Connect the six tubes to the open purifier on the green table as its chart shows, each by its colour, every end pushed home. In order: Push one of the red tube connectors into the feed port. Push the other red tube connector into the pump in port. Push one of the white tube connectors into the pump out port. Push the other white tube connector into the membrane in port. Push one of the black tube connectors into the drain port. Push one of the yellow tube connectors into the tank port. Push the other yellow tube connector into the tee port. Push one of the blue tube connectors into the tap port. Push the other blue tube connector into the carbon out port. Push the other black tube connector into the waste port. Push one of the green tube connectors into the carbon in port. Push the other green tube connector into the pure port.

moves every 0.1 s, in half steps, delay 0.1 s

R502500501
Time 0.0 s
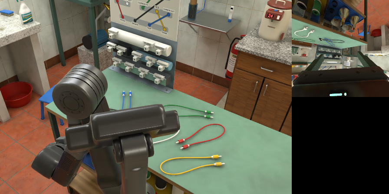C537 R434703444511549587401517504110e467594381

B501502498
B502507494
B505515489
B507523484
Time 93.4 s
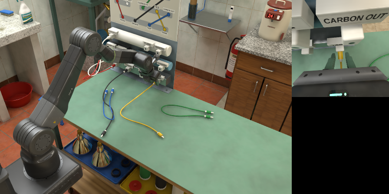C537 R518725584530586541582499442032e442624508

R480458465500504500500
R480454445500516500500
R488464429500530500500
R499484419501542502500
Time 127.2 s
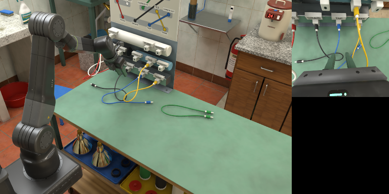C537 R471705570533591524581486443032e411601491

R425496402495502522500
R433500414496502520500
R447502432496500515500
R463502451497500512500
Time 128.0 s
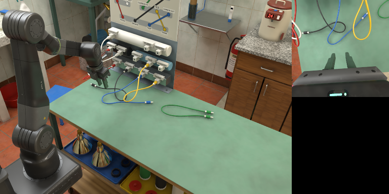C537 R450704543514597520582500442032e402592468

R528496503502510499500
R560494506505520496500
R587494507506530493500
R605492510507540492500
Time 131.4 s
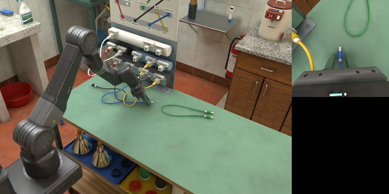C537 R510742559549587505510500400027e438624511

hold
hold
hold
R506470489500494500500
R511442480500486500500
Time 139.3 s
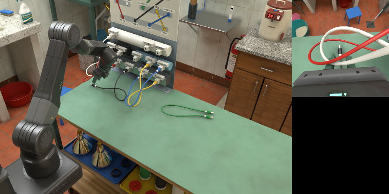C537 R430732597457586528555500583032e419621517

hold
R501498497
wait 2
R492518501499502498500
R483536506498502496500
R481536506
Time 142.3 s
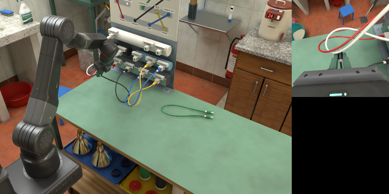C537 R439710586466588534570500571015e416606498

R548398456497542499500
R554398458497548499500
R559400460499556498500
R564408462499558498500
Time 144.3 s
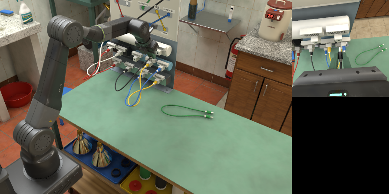C537 R513678576529586542582500442015e429606491

hold
R497498499
R496498500
hold
hold
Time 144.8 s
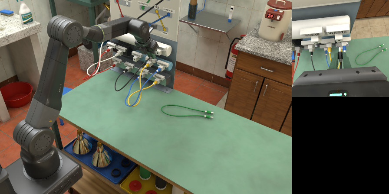C537 R513678576529586542582500442015e429606491

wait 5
R506498508
R514498518499500498500
R514500518
R508498514
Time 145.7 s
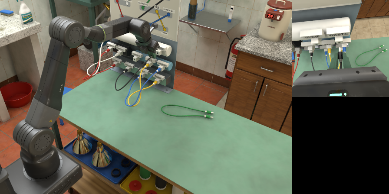C537 R515678579530586541582500442015e431608493

R507498510
R507498510
R507498510
R507498510
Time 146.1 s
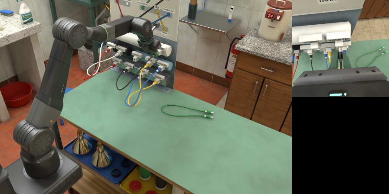C537 R517678581530586541582500442015e432610496

R510498513
R512500517502500499500
R512500517
R514502518503500497500
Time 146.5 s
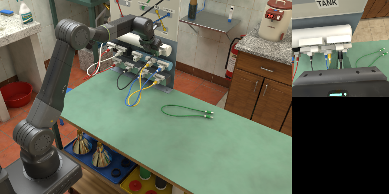C537 R518678583529587541582500442015e434612498

R510502513
hold
hold
R504500505504500498500
R499500498502500499517
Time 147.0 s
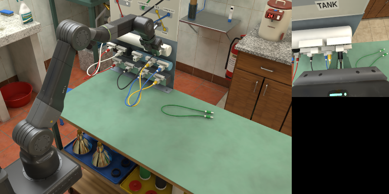C537 R519678584529587541582499442015e434612498

R498498496
hold
hold
hold
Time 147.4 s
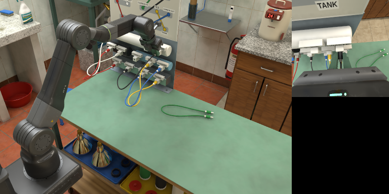C537 R519678584529586541582500442022e434612498

hold
R496494495
R489476481500502500500
R488458464500504500500
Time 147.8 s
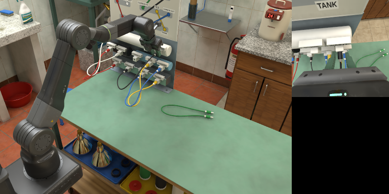C537 R518677583529586541582500442032e433610496

R515452450502512499500
R548462441502522499500
R583480441502532499500
R604498444501538497500
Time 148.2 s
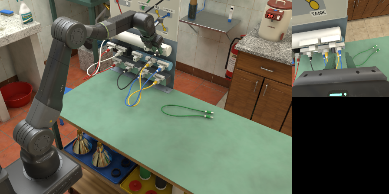C537 R522669574534586539576500435032e432607491

R610516446501540497500
R604532449501542497500
R596552450503544497500
R587570454503544497500
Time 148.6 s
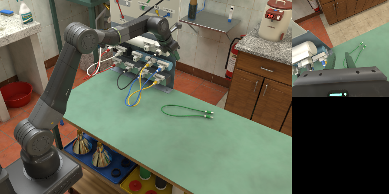C537 R546672562545585528553500415032e443614494

R576582459500542496500
R565592464500540496500
R560598467500538496500
R560598467500538496500
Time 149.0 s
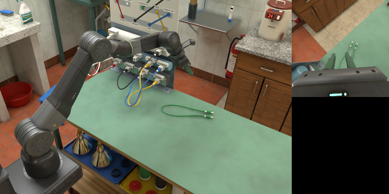C537 R564690553553584513523500403032e455625498

R558598468500538496500
R558596468500538496500
R550586471501534497500
R541572475501528497500
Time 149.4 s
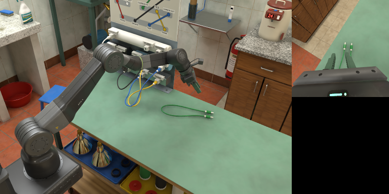C537 R579715545556583494491500400032e469647504

R530552480501522497500
R520536487499514498500
R507516492499508498500
hold
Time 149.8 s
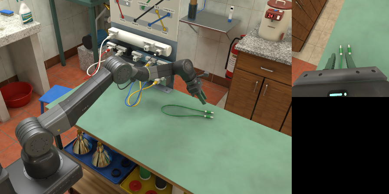C537 R585726541556582486476500403032e474657506

hold
R498498501
hold
hold
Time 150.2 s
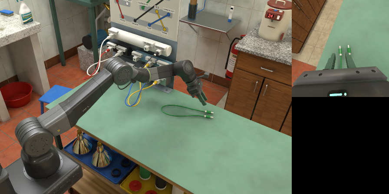C537 R585726541556582486475500403032e474658506

hold
hold
R496496500
R496494500
hold
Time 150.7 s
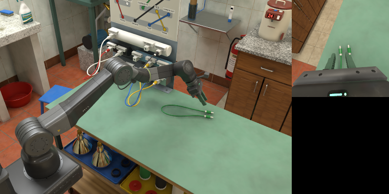C537 R585726541556582486475500403032e474657506

R497498499
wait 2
R507520497
R517540494
R520548495499498498500
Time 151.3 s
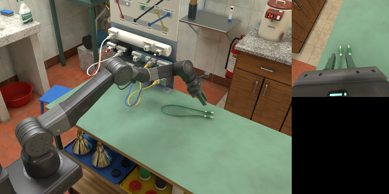C537 R586727541556582486476500403032e474659506

R515542495
R511534495
R509526496
R507522497
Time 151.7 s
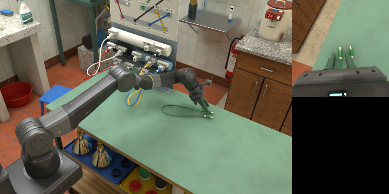C537 R590737540556581486476500403032e478668507

R507520497
hold
hold
R497498499500500500468
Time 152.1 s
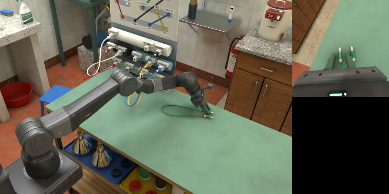C537 R592742539556581486476500403032e479672507

hold
R497498499
hold
hold
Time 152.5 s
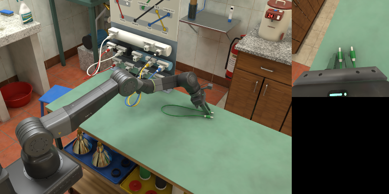C537 R592742539556582486476500403015e479673507

hold
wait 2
R486468502
R473438503
R466416502500496500500
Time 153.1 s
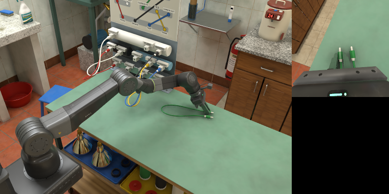C537 R590738540557581486476500403015e477665507

R464410498501492502500
R464396492502488504500
R463386486500484504500
R461380482501480506500
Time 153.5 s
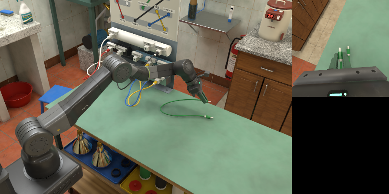C537 R583717539556582491484500401015e470645502

R461378482501480506500
R463378481501480506500
R463380481498480505500
R463378481498478505500
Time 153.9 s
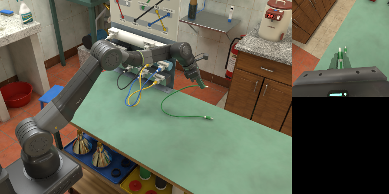C537 R575690535554584500500500400015e461627493

R463378481501478506500
R463380481501480506500
R461380482498480505500
R456382485498478505500
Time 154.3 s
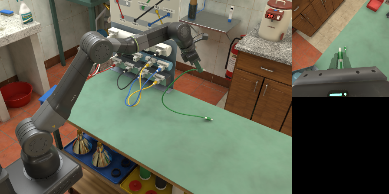C537 R567664531549587508516500401015e454618487

R449386488500478504500
R430396496500476504500
R413408506498474505500
R394430519499474503500
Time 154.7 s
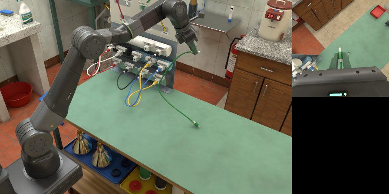C537 R555640530545588516534500406015e445610482

R384456530498476501500
R378476535500476500500
R377490540501478502500
R378496541500480500500
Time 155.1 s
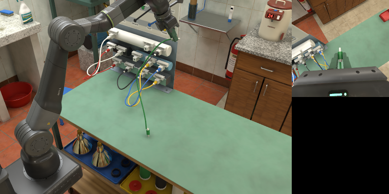C537 R529632536541588524551500414015e426598475

R379498543500478500500
R378498546500478500500
R381498547500480500500
R384498554502482499500
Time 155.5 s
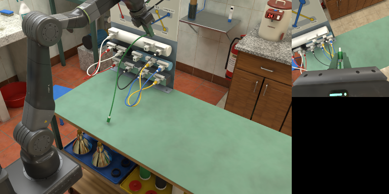C537 R503632547537588529564499423015e411593468

R389502561503482501500
R406524569504486498500
R427550572505490496500
R447580563505490498500
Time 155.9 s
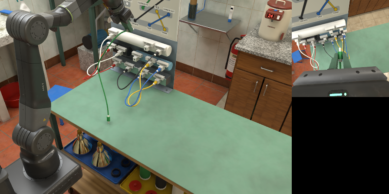C537 R483634559535587535571499430015e406592467

R461602546505490498500
R474614534506492495500
R477618528506492495500
R478620525505492498500
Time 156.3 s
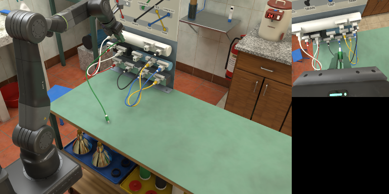C537 R473658571535584541576499436015e404593471

R479620527505492498500
R486616533505492496500
R495608542505492496500
R510588551
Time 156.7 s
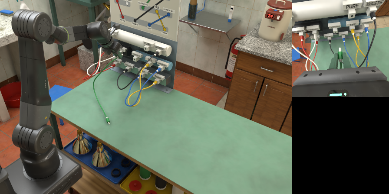C537 R469684579535582546580499440015e407597483

R525568557502498499500
R536548561502498499500
R541534563
R539522553
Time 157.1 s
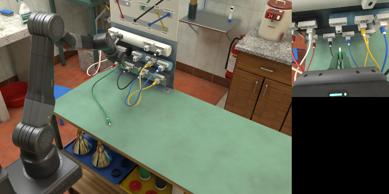C537 R475699592534581547581499442015e414606499

R531514539
R515506519
R504500505
hold
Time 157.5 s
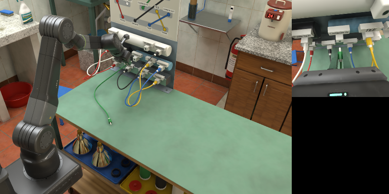C537 R480702600534581548581499442015e417609504

hold
hold
hold
R501500497
R503500497
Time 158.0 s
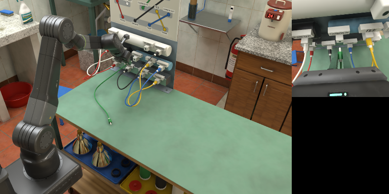C537 R480702600535581548581499442015e417609504

hold
hold
hold
R505496506
R513494514501498502500
